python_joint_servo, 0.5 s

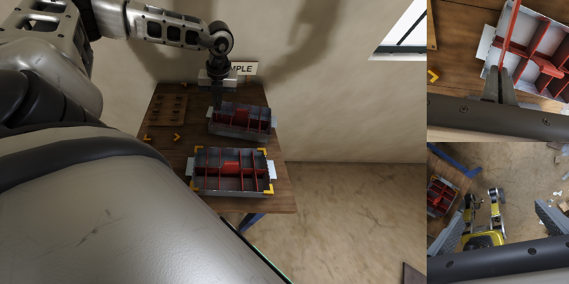R joints 155 42 -115 95 -42 108 -129, 338 -208 459, 0 0 -100, 0 -100 0, 110. L joints 102 66 -114 107 -89 76 -103, 416 324 98, 0 0 -100, 61 -80 0, 3. Torso joints 381. Base. Head 42 54. Camera 94 49 465, 44 40 -81, 67 -74 0
right.servo_j([2.704, 0.729, -1.999, 1.658, -0.734, 1.889, -2.259])
right.gripper.move(0.110)
left.servo_j([1.780, 1.148, -1.989, 1.859, -1.556, 1.330, -1.800])
left.gripper.move(0.003)
torso.move(0.381)
base.move(0.000, 0.000, 0.000)
head.move(0.738, 0.938)

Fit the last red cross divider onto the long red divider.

left.servo_j([1.764, 1.114, -1.980, 1.879, -1.560, 1.316, -1.869])
left.gripper.move(0.000)
